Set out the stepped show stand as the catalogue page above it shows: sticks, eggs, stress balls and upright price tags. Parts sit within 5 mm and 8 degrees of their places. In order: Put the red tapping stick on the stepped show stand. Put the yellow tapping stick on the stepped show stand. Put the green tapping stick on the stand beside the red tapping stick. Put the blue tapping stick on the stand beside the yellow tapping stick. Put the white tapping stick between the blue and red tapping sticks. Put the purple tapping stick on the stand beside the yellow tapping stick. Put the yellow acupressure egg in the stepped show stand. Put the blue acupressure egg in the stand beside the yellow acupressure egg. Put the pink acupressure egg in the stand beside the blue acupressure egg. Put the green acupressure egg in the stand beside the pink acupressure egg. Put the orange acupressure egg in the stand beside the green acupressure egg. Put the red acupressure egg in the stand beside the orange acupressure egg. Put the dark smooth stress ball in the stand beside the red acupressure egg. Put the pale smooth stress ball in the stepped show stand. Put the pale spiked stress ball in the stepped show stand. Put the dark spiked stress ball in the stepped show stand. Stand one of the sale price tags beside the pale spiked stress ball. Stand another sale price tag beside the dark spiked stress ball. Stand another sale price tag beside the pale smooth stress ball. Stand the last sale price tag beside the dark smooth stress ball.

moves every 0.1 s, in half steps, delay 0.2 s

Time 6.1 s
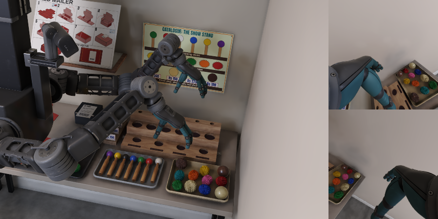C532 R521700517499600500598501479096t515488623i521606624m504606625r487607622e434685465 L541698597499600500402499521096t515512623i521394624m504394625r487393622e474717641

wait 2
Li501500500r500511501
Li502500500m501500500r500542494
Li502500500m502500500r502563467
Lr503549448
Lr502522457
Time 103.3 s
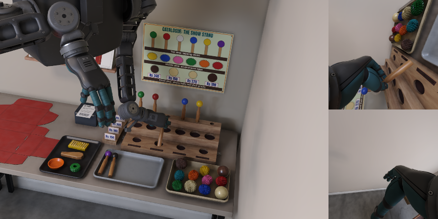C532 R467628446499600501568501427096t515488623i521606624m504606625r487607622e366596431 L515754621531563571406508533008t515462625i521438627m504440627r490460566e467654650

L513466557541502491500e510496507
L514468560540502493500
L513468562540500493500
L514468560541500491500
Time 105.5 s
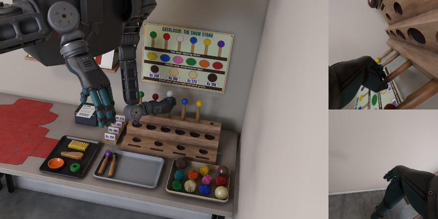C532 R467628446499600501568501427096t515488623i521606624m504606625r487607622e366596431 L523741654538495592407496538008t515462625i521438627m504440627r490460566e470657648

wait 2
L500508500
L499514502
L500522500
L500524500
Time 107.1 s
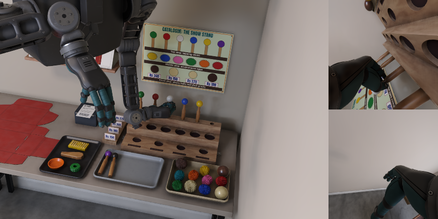C532 R467628446499600500568501427096t515488623i521606624m504606625r487607622e367596431 L523747654538495592407496538008t515462625i521438627m504440627r490460566e471662644

L499500497t500503500i499495500m500495500
L497500488t500508499i500493499m500492499e505504498
L490500472t500506499i501499499m501497498
L482500445i502502500m502500499
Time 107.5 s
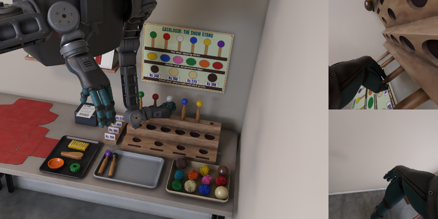C532 R467628446499600501568501427096t515488623i521606624m504606625r487607622e366596431 L523747654538495592407496538013t515465625i521436627m504438627r490460566e471662644

L471500420i502503499m502502499
L459500402490498502500t501500500i501502499
L452502404481498505500
L446506423471498507500m500501500e473498491
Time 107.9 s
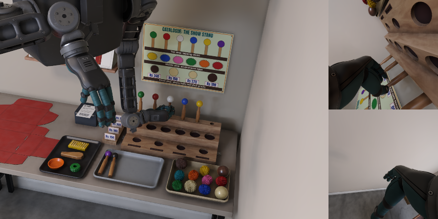C532 R467628446499600500568501427096t515488623i521606624m504606625r487607622e367596431 L518748641538495592407496538020t515471624i523436626m506435626r490460566e468664639

L443510445466498507500t500499500
L442512462462496508500
L441516466459496509500
L441516464459498509500e482480516
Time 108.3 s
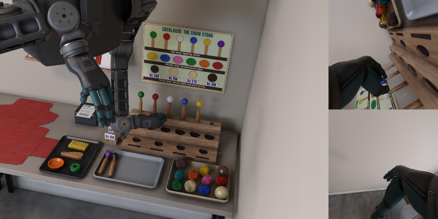C532 R468628446499600500568501427096t515488623i521606624m504606625r487607622e366596431 L509749628536513592407499537019t515470624i523436625m506436625r490460566e463664638

L443516465459498509500e494484519
L445514466459496509500e502486520
L443514465459496511500e497484516
L442516467460496511500e492482514
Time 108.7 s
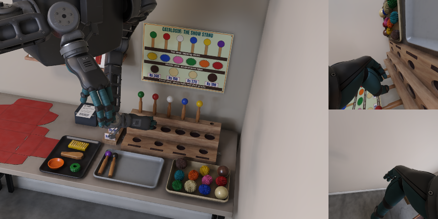C532 R467628446499600501568501427096t515488623i521606624m504606625r487607622e367597431 L495754619532544584406503534019t515470624i523436625m506436625r490460566e459659642

L442516469461498510500
L442516467459496509500
L442516469459496509500
L444518468459496509500
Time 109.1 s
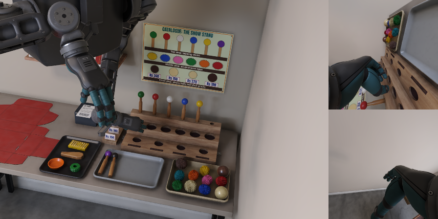C532 R467628446499600500568501427096t515488623i521606624m504606625r487607622e367596431 L484758612526568569405506530019t515470624i523436625m506436625r490460566e457656644

L443518470461498510500
L443518470461498510500
L443518470459496509500
L443518470459496511500
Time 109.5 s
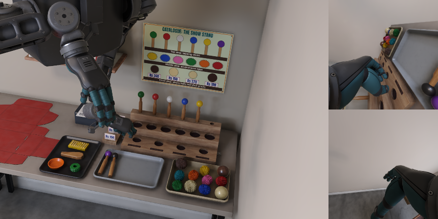C532 R467628446499600501568501427096t515488623i521606624m504606625r487607622e367596431 L472762605519586548404507526019t515470624i523436625m506436625r490460566e456654646

L443520470459498511500
L447528471463498510500e509512493
L453536473466496507500
L468536482478498506500
